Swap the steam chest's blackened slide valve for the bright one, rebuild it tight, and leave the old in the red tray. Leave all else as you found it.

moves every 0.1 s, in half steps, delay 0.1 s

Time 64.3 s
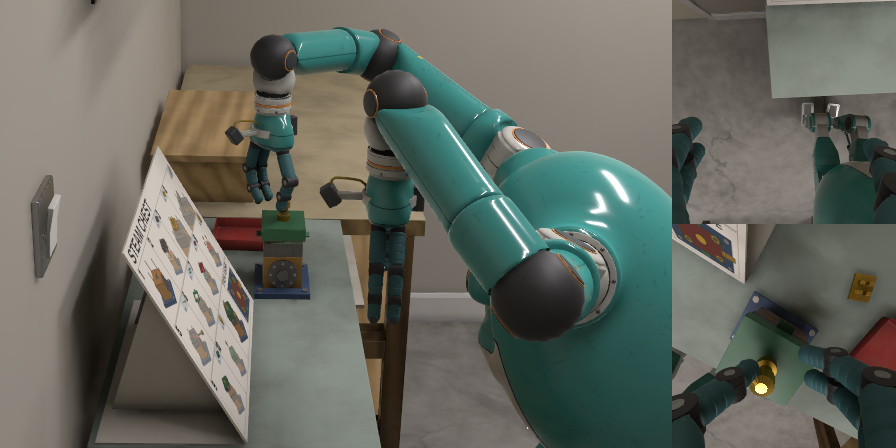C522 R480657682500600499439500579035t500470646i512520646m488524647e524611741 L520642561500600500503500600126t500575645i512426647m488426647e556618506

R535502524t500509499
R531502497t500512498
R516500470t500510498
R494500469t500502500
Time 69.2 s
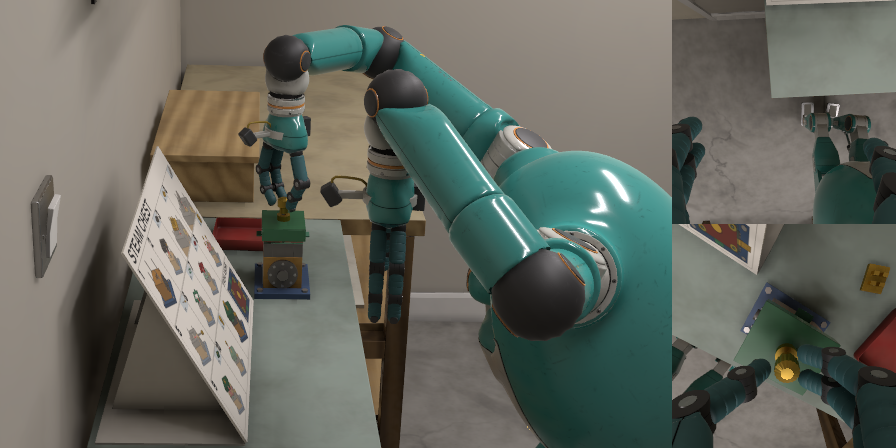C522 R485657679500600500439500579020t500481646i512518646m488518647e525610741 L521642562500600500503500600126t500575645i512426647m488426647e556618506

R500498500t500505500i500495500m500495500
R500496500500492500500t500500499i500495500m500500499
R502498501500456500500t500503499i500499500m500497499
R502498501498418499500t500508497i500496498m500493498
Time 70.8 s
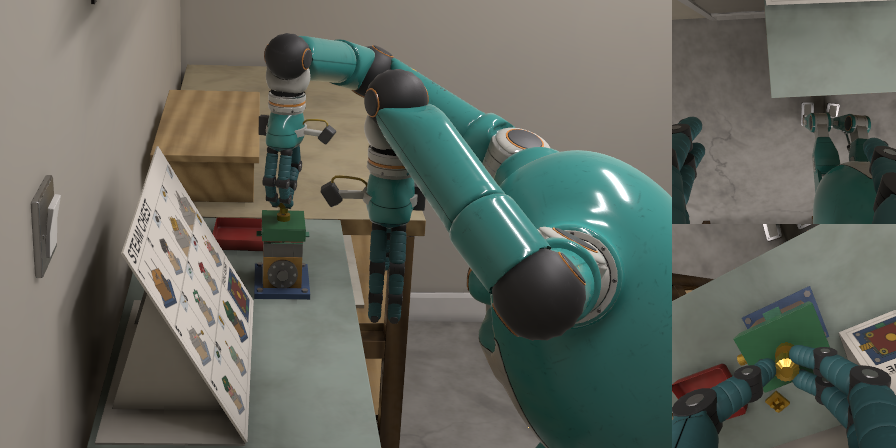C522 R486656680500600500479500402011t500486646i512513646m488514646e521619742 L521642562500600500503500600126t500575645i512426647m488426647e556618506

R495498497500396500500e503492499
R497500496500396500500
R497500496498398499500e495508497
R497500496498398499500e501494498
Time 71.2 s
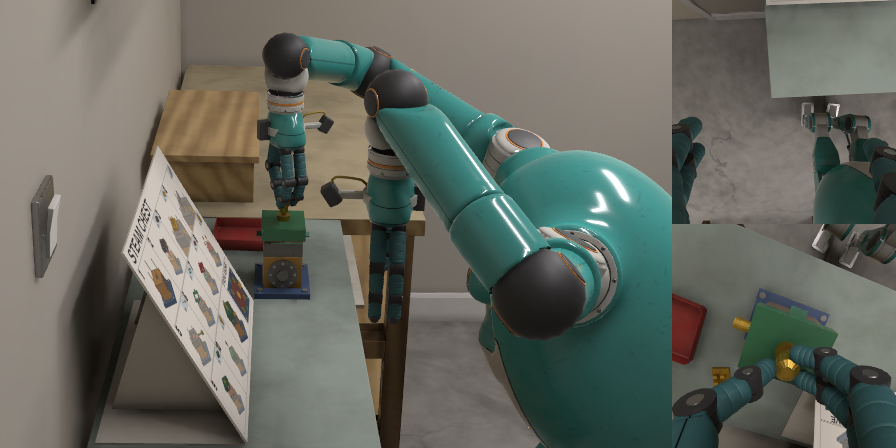C522 R485656680500600500554500416010t500486645i512512646m488515647e520620742 L521642562500600500503500600126t500575645i512426647m488426647e556618506

R497500496500398500500
R500498496500396500500e497500496
R500500496498398499500e501496498
R499500497498406499500e503492499
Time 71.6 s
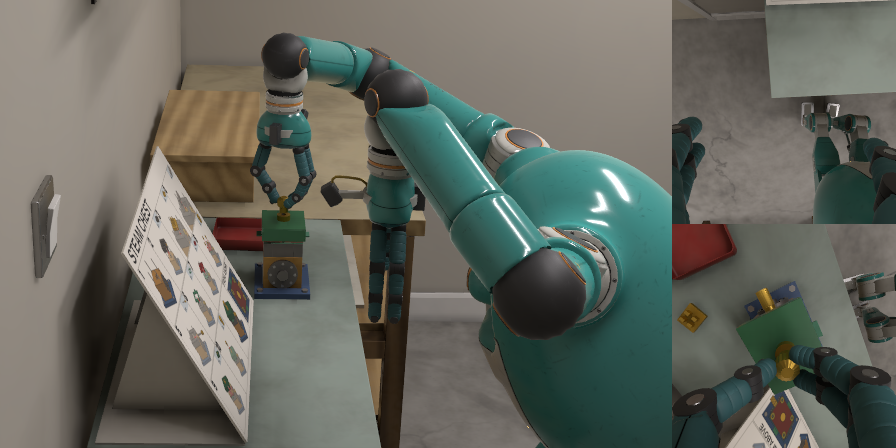C522 R485656680500600501597500478010t500486645i512512646m488515647e520620741 L521642562500600500503500600126t500575645i512426647m488426647e556618506

R499496497498440499500
R499496497500478500500
Rt500511496i500494498m500491497
Rt500509496i500495498m500493497
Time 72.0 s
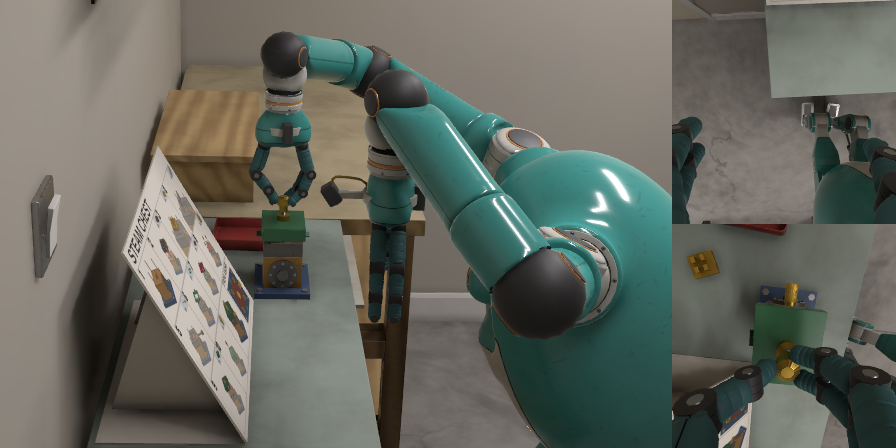C522 R484655679500600500597500523010t500486645i512513646m488515647e520619741 L521642562500600500503500600126t500575645i512426647m488426647e556618506

R502498501
hold
hold
hold
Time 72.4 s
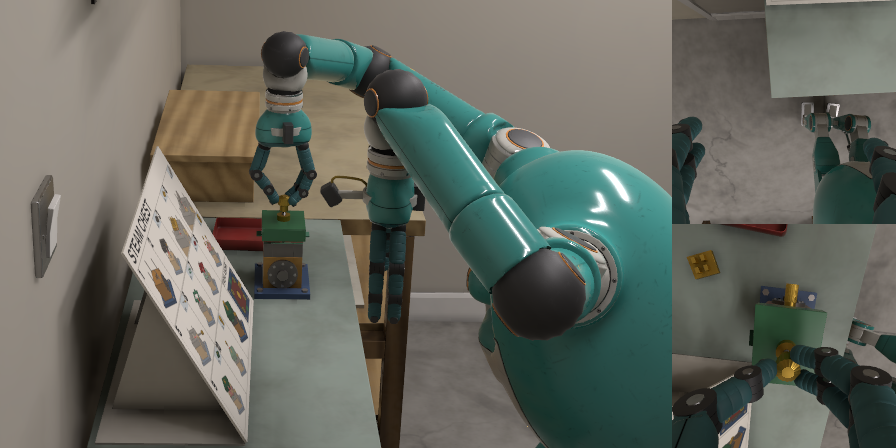C522 R485655679500600500597500523011t500486645i512513646m488516646e520619741 L521642562500600500503500600126t500575645i512426647m488426647e556618506

R501488498500502500500
R504480493500508500500
R515486476500522500500
R525500459500538500500
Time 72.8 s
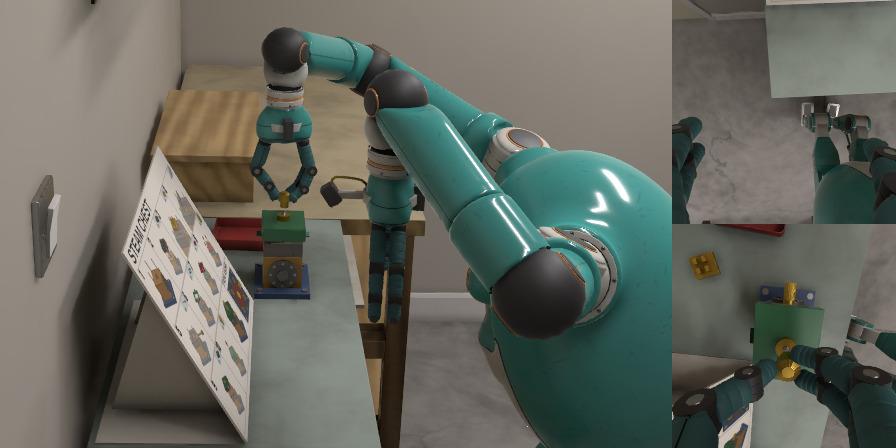C522 R485653679500600500598500520011t500486645i512513646m488516646e520618740 L521642562500600500503500600126t500575645i512426647m488426647e556618506

R537516440500556500500e492484477
R546532427500568500500i500494498m500491497
R549550426500570500500t500510496i500493498m500490497
R545564433498566499500t500512495i500492497m500489496
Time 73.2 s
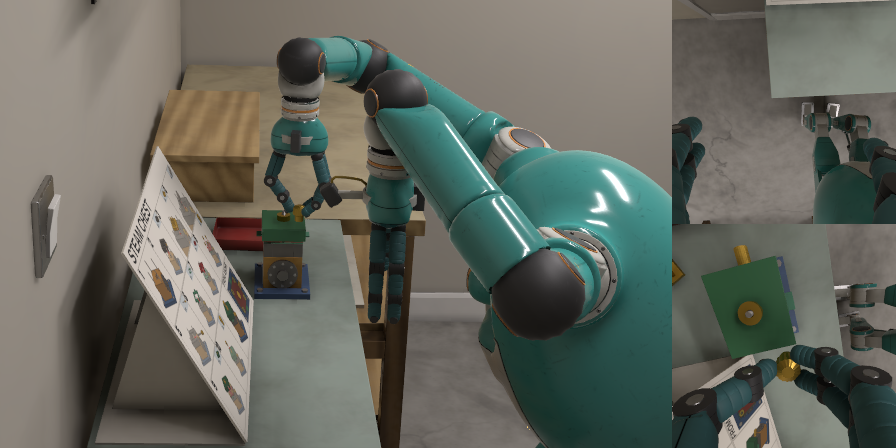C522 R493656666500600500598500481011t500486645i512513646m488516646e517615735 L521642562500600500503500600126t500575645i512426647m488426647e556618506

R543574437498564499500i500491497e479506463
R540576440498562499500e477508458
R539574441498558499500e476510455
R536570447500552500500
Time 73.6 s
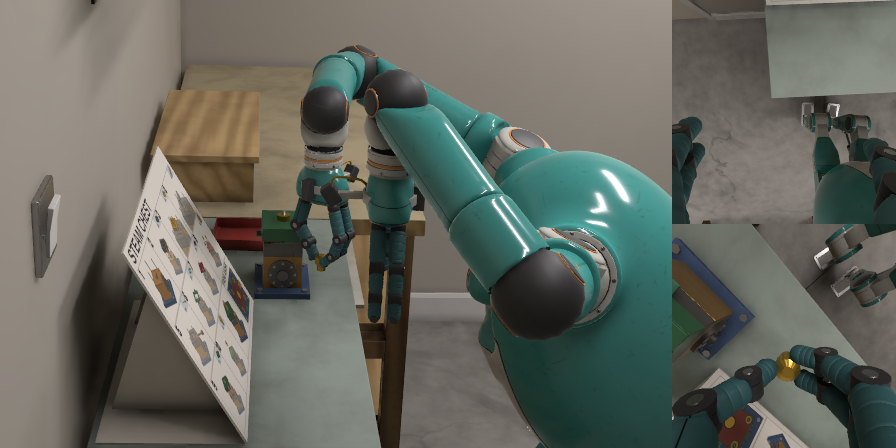C522 R502672652501600500578499437011t500486645i512513646m488515646e512616726 L521642562500600500503500600126t500575645i512426647m488426647e556618506

R528560461500540500500
R518548476498526499500
R508534489
R502522496498504499500t500508497i500495498m500492497
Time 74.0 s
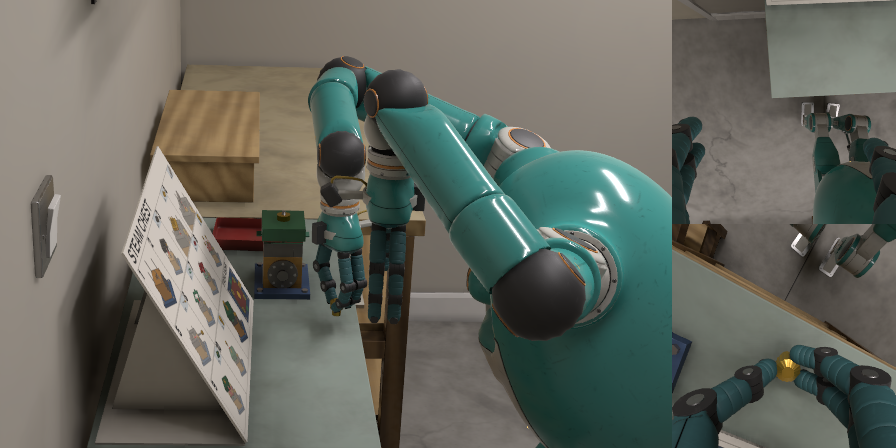C522 R508685643501600499555499417011t500486645i512513646m488515646e508620718 L521642561500600500503500600126t500575645i512426647m488426647e556618506

R500512500
R499510502
Ri500494498
Rt500509496
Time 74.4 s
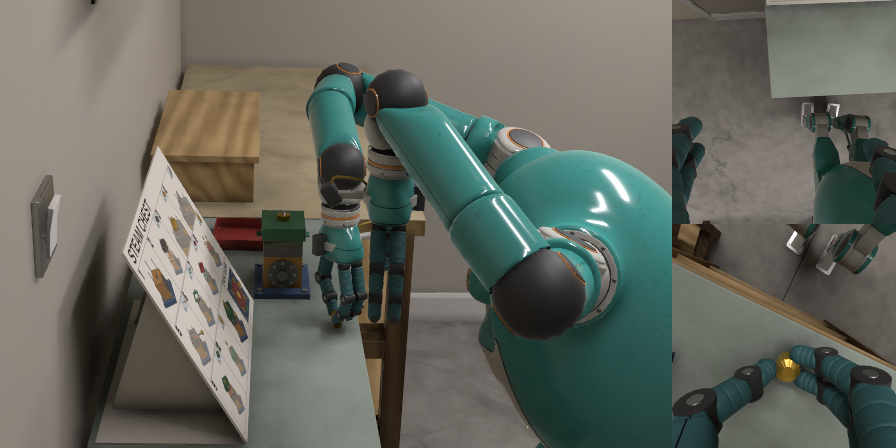C522 R508689642501600499554498416011t500486645i512513646m488515646e507622717 L521642562500600500503500600126t500575645i512426647m488426647e556618506

Rt500510496i500493498m500491497
Rt500512495i500492497m500490496
Rt500509496i500493497m500492497
Rt500503499i500498499m500497499
Rt500499500i500501500m500501500
Rt500498500i500502500m500502500
Rt500497500i500503500m500503500
Rt500496500i500505500m500504500
Rt500491500i500510500m500509500
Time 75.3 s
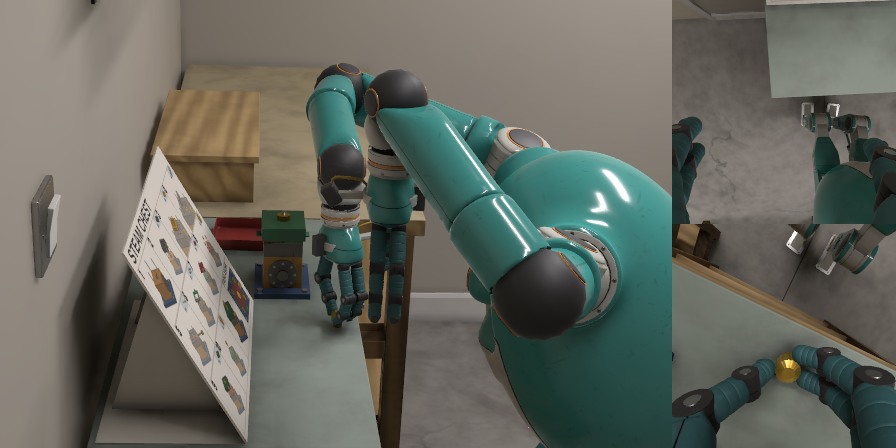C522 R508689643501600498554498416015t500484645i512515646m488518646e507622718 L521642562500600500503500600126t500575645i512426647m488426647e556618506

Ri500508500m500506500
Rm500503500
hold
R500498500
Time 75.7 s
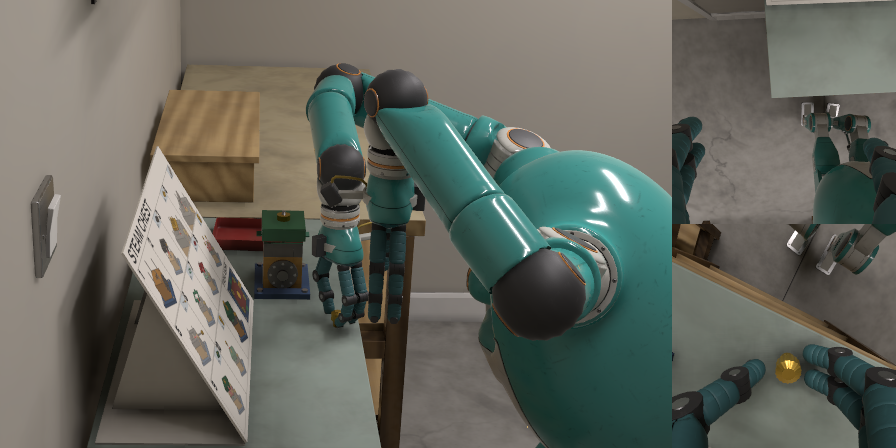C522 R508689643501600499554498416032t500475645i512524646m488524646e507622718 L521642562500600500503500600126t500575645i512426647m488426647e556618506

R500490500
R500480500
R500476500
R500480500
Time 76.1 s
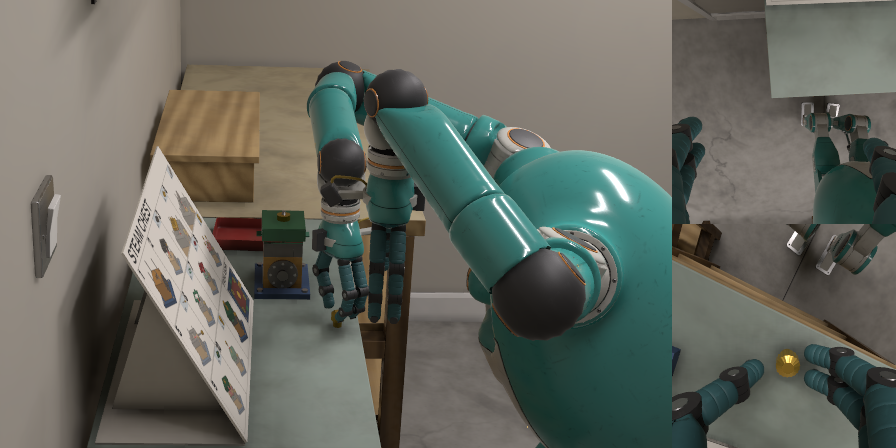C522 R508686643501600499554498416032t500475645i512524646m488524646e507621718 L521642562500600500503500600126t500575645i512426647m488426647e556618506

R498488499
hold
hold
hold
R495490509502516501500t500491500i500509500m500509500e507486508
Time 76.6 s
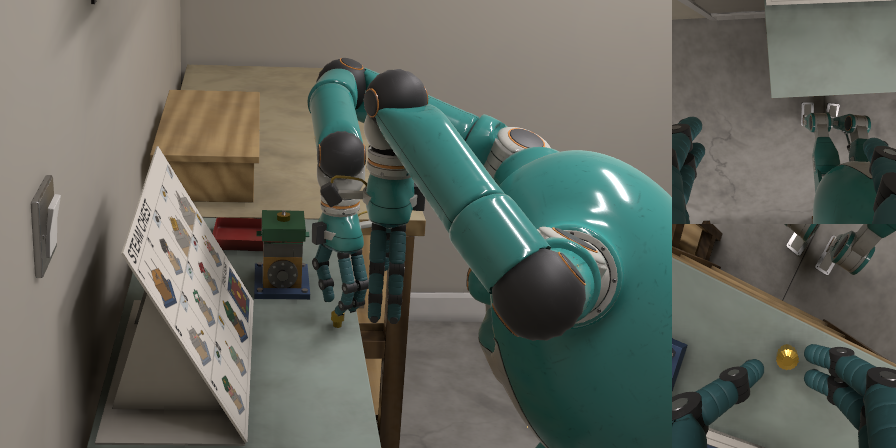C522 R508684643501600499554498416032t500475645i512524646m488524646e508620718 L521642562500600500503500600126t500575645i512426647m488426647e556618506

R487478520502534501500t500482500i500517500m500517500e513480518
R476464535501556498500t500476500i500524500m500524500e521474532
R467452548501576498500t500479500i500521500m500522500e529470543
R462446557503590499500i500514500e533468548
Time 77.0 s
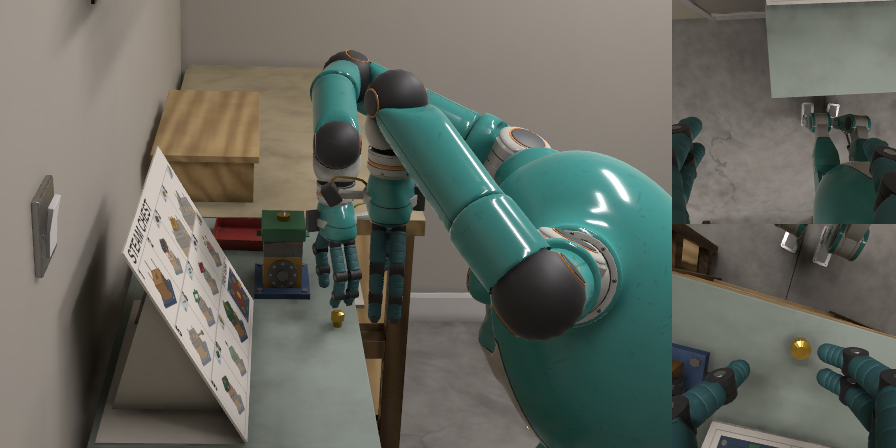C522 R505680647501600499532499405062t500459646i512539646m488539647e511616722 L521642562500600500503500600126t500575645i512426647m488426647e556618506

R460444560502598501500e537468545
R460446560502600501500e537470541
R459446562503600499500e536474535
R459448562503600499500e534474530
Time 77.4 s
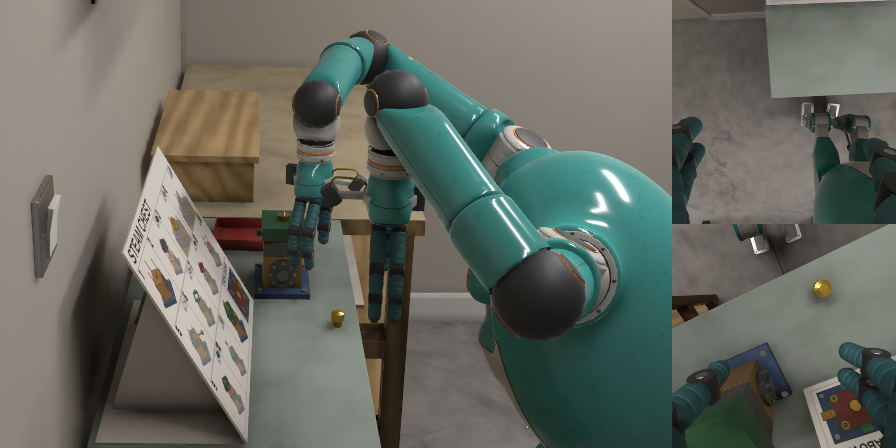C522 R497668660501600499461499408089t500447645i512552646m488553647e519609732 L521642562500600500503500600126t500575645i512426647m488426647e556618506

R459454562502600501500
R462468557502594501500
R467482553504584502500
R475492539504564502500
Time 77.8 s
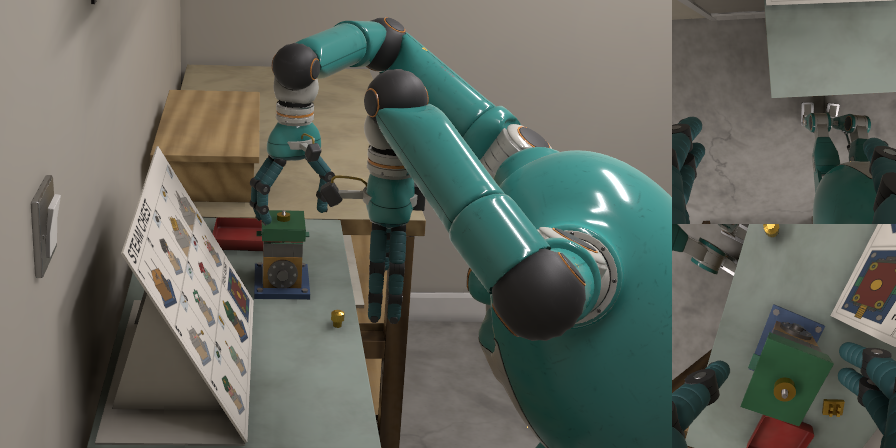C522 R488658673500600499409500459089t500446645i512553646m488553647e525605738 L521642562500600500503500600126t500575645i512426647m488426647e556618506

R484496525502540501500e511492506
R492496511500520500500
R498498504
hold
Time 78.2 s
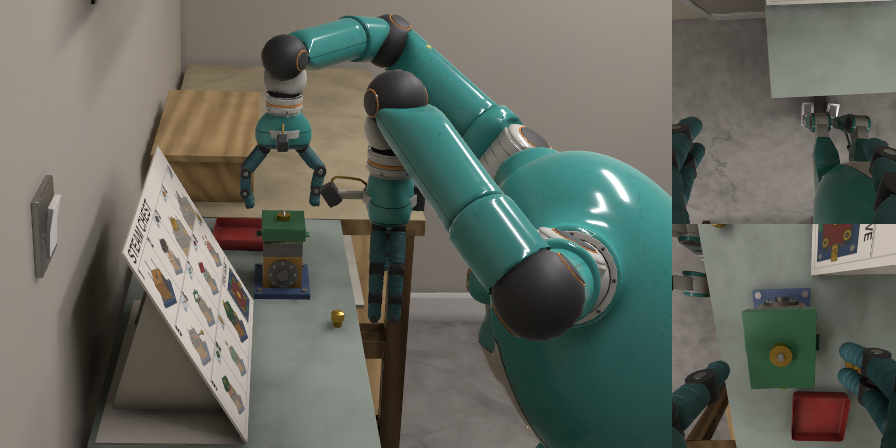C522 R484656679500600500400500493089t500446645i512553646m488553647e527604740 L521642562500600500503500600126t500575645i512426647m488426647e556618506

hold
R501514498
R501528498499500502500
R502534501
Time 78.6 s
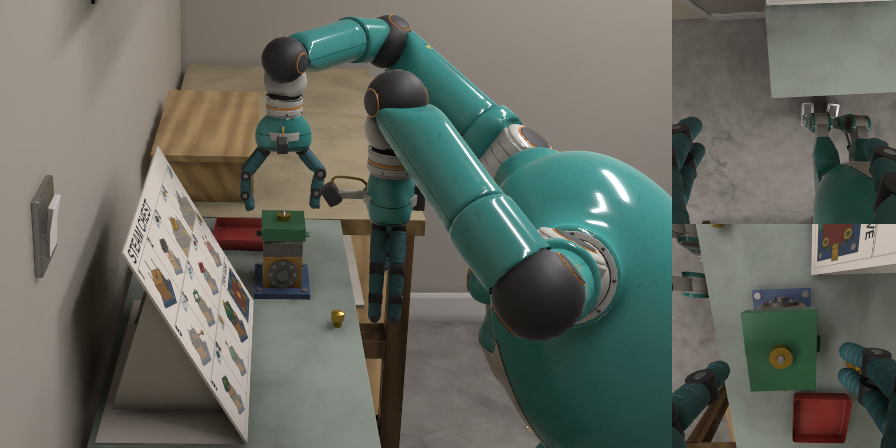C522 R484658679500600500400500493089t500446645i512553646m488553647e527605740 L521642562500600500503500600126t500575645i512426647m488426647e556618506

R502534501
R501528498
R501522498
R500512500
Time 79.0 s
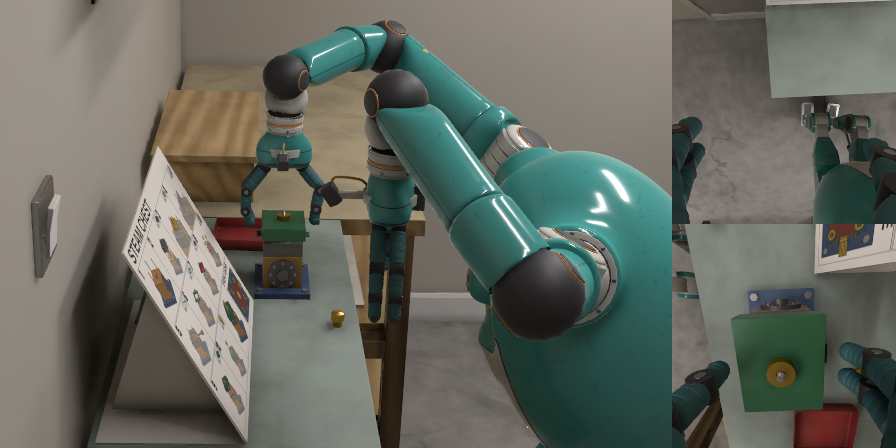C522 R485665679499600499400499493089t500446645i512553646m488553647e527607741 L521642562500600500503500600126t500575645i512426647m488426647e556618506

hold
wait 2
Rt500510500i500491500m500492500
Rt500514500i500488500m500488500
Rt500512500i500488500m500488500
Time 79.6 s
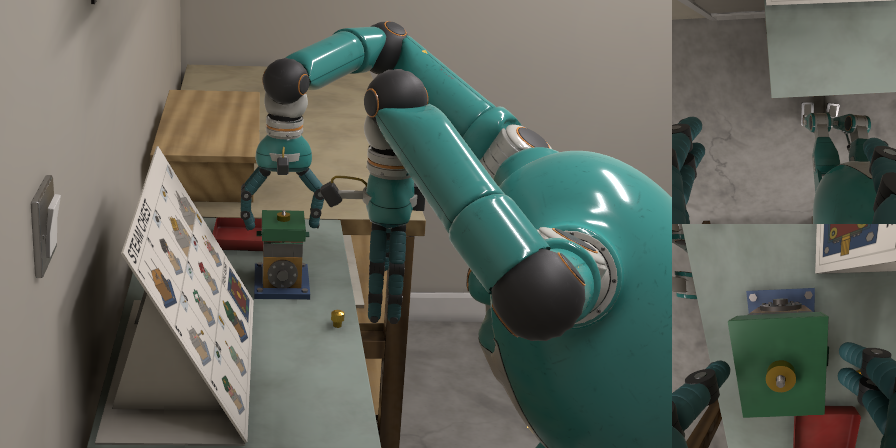C522 R484666679499600499400499493086t500448646i512551646m488552647e526608742 L521642562500600500503500600126t500575645i512426647m488426647e556618506

Rt500502500i500488500m500488500
R500500500t500492500i500488500m500488500
Rt500496500i500499500m500499500
Rt500505500i500498500m500499500
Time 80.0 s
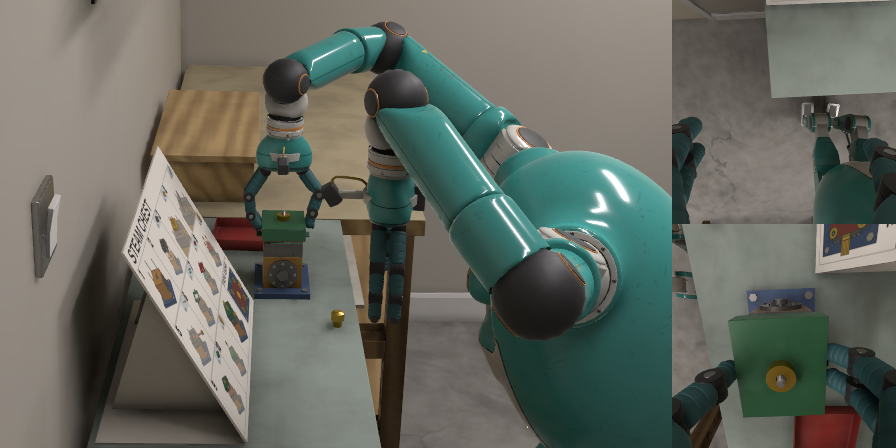C522 R484666679499600499400499493068t500453646i512539647m488539647e526608742 L521642562500600500503500600126t500575645i512426647m488426647e556618506

Rt500512500i500493499m500494499
Rt500512500m500492499
Rt500513499i500487498m500487498
Ri500486498
Rm500487498
R500496500
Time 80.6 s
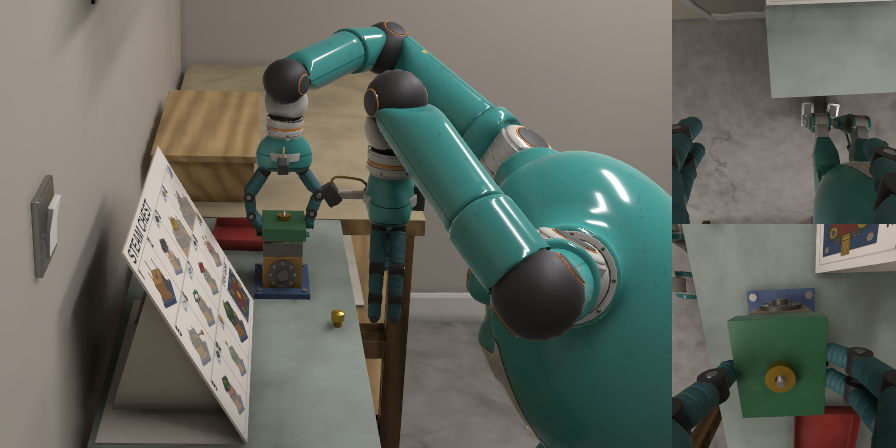C522 R485666679499600499400499493066t500455646i512538647m488538647e526608742 L520642562500600500503500600126t500575645i512426647m488426647e556618506

R500488500
R500482500
R501480498
R501480498
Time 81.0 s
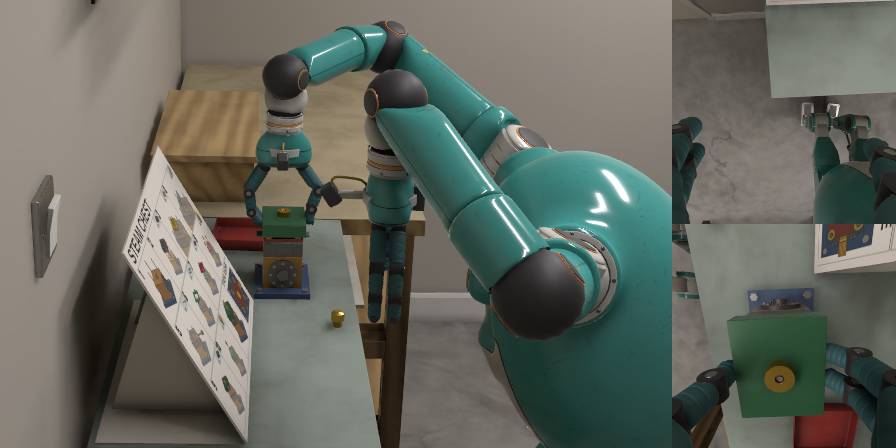C522 R484664679499600499400499493066t500455646i512538647m488538647e527607742 L521642562500600500503500600126t500575645i512426647m488426647e556618506

R500480500
R500474500
R500464500
R503464490e504480488
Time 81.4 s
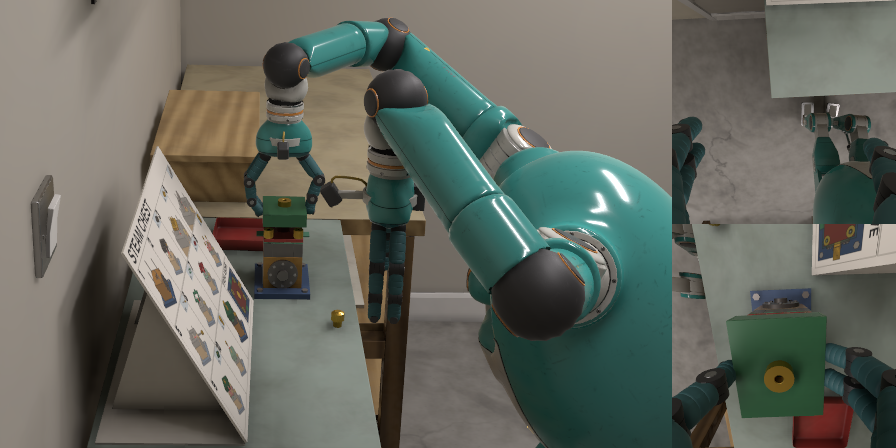C522 R485659679499600499400499493066t500455646i512538647m488538647e527606741 L521642562500600500503500600126t500575645i512426647m488426647e556618506

R505474473
R510486448
R517498423
R521516407e471486436
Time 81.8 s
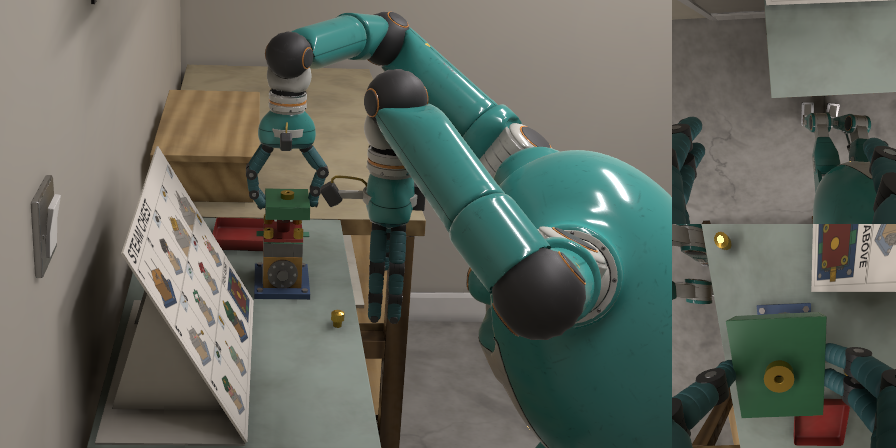C522 R486654671499600499400499493066t500455646i512538647m488538647e526602736 L521642562500600500503500600126t500575645i512426647m488426647e556618506

R522536405e468492433
R520552408e465502431
R520558413500500500500
R519562415
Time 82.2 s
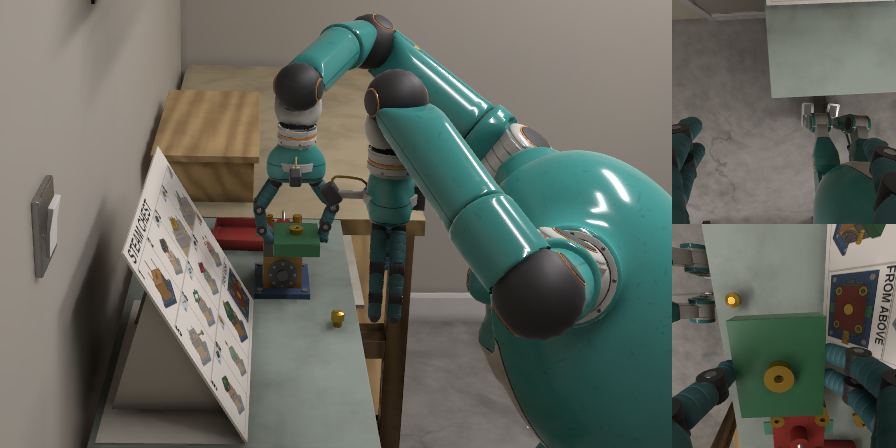C522 R491663650500600500400499493066t500455646i512538647m488538647e519601722 L521642562500600500503500600126t500575645i512426647m488426647e556618506

R520560413
R519562415e474518422
R520562417e478520422
R518558430e483524431
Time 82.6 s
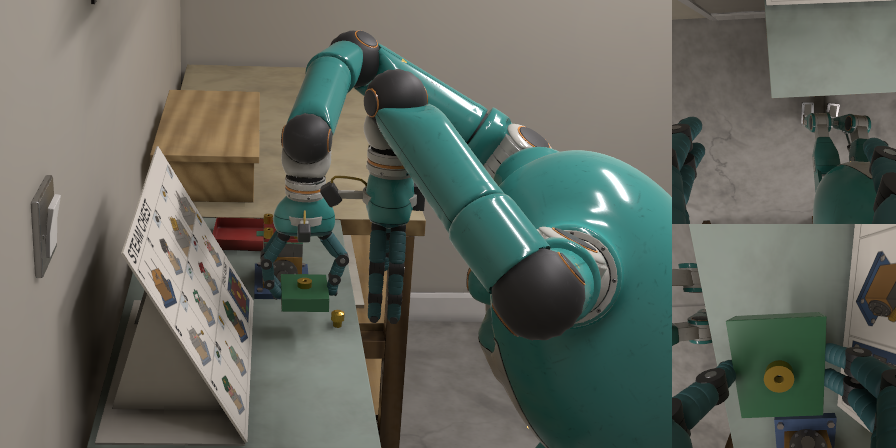C522 R495677631500600500400500493066t500455646i512538647m488538647e512605705 L521642562500600500503500600126t500575645i512426647m488426647e556618506

R512552448e486526447
R507542470500500500500e490520467
R502528488e494512485
R501518498e496508498
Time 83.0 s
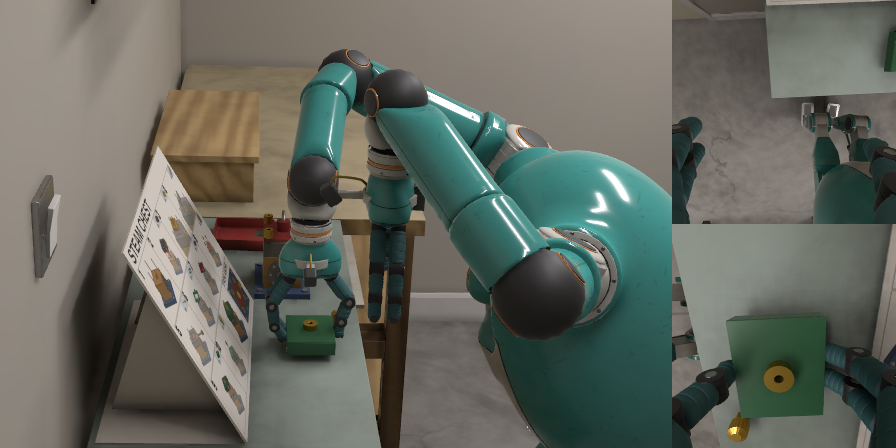C522 R497688621500600501400500493066t500455646i512538647m488537647e508610693 L521642562500600500503500600126t500575645i512426647m488426647e556618506

R502512501e497506501
R499506502e499502502
hold
hold
R500502500t500511499i500492499m500492499
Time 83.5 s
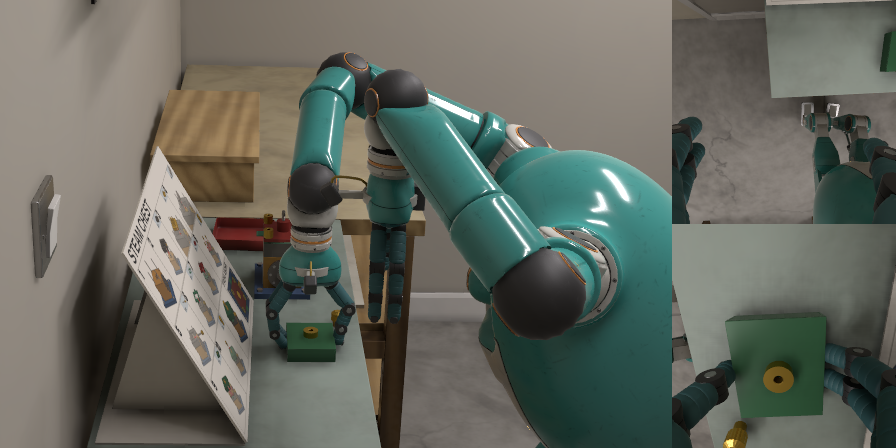C522 R497690621500600500400500493067t500453646i512538647m488538647e508611692 L521642562500600500503500600126t500575645i512426647m488426647e556618506

Rt500504500i500497500m500497500
Rt500499500i500501500m500501500
Rt500498500i500502500m500502500
Rt500497500i500503500m500503500
Rt500496500i500504500m500504500
Rt500490500i500514500m500514500
Rt500494500
Rt500498500
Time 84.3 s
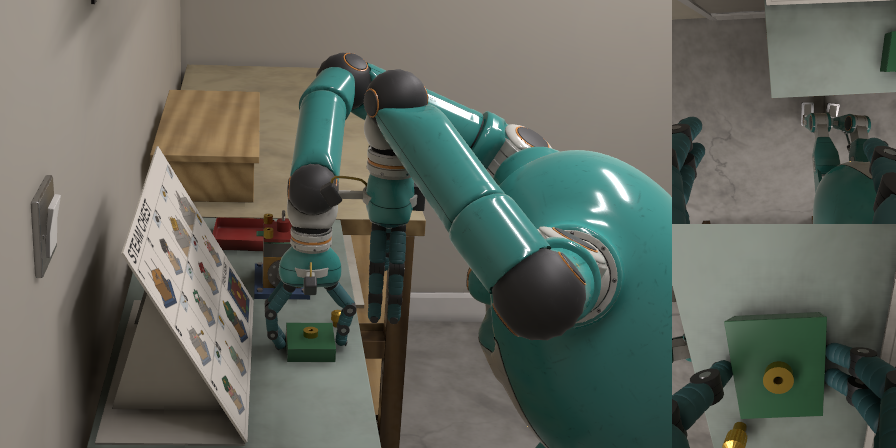C522 R497690621500600500400500493079t500448646i512544647m488544647e508611692 L521642562500600500503500600126t500575645i512426647m488426647e556618506

hold
Ri500501500
hold
R500498500
R500486500
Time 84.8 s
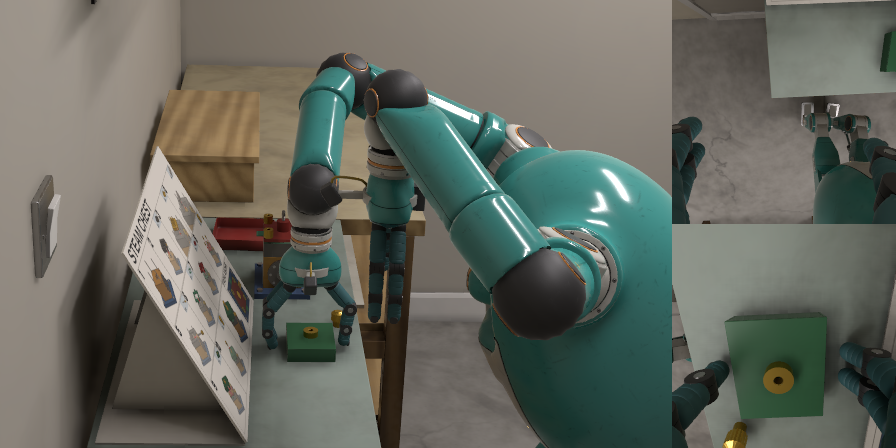C522 R497690621500600500400500493090t500446646i512553647m488553647e508611692 L521642562500600500503500600126t500575645i512426647m488426647e556618506

R499472502
R500466500
R501470498
R500482500
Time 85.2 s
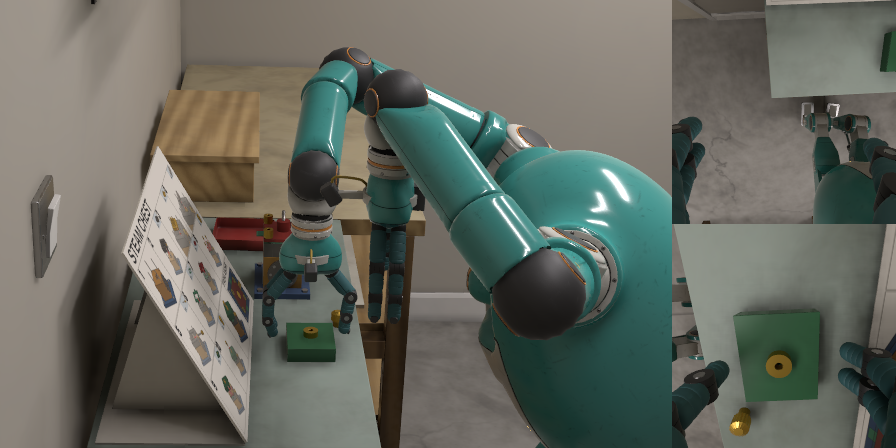C522 R497684621500600500400500493090t500446646i512553647m488553647e509609693 L521642562500600500503500600126t500575645i512426647m488426647e556618506

hold
hold
hold
R499494511500488500500t500509500i500492500m500492500
R497484526500472500500t500512500i500488500m500488500
